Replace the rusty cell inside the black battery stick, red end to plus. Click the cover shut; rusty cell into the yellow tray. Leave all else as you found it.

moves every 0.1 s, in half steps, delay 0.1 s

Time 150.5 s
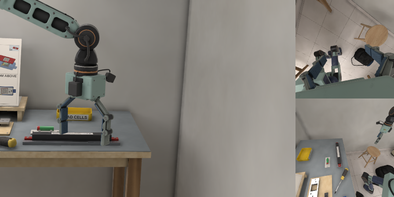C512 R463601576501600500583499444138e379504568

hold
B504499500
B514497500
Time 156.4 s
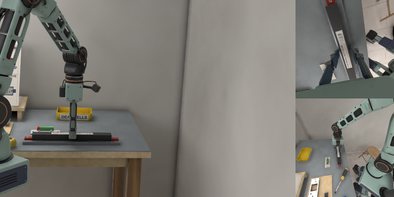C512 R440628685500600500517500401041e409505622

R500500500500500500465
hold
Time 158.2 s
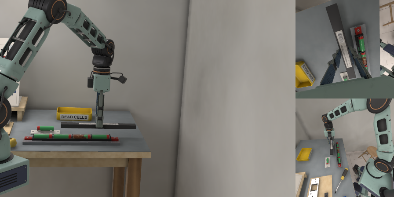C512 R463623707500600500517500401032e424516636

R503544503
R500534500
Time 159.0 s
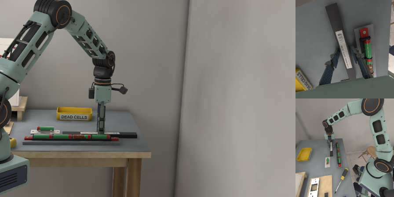C512 R463633708500600500516500401046e427520640

R500500500
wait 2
R500490500
R499476499
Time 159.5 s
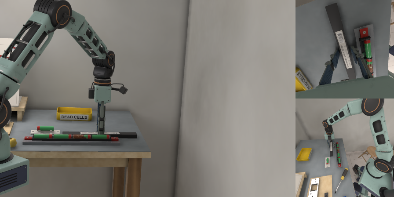C512 R463633708500600500517500401046e427520640

R499456499
R496444493
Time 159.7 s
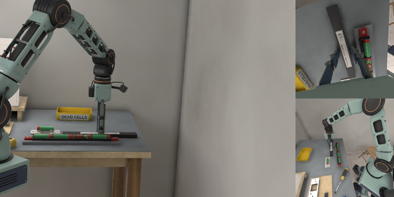C512 R463630707500600500517500401046e426519639

R483450475
R470466453500500500482
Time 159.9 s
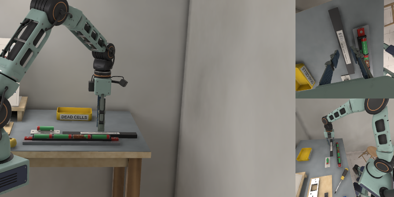C512 R463626707500600500517500401046e425516637

R455484432
R446496418
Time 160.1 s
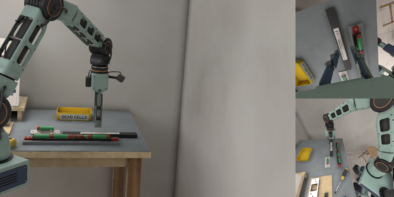C512 R460620702501600501516501401046e421513632

R452506427
R465514445
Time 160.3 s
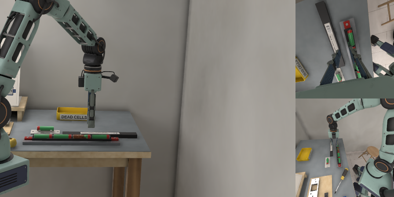C512 R454620693501600501517501401029e415508626

R479516470
R491514489
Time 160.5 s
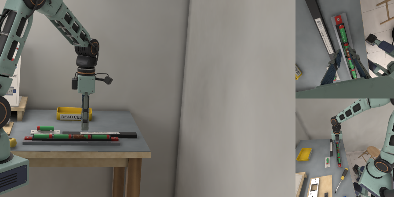C512 R450621687501600501517501401028e411505622

R500508497
hold
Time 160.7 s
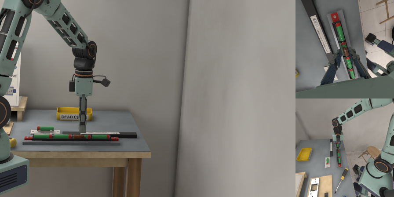C512 R448623685501600501517501401028e410505621

R500500500
hold
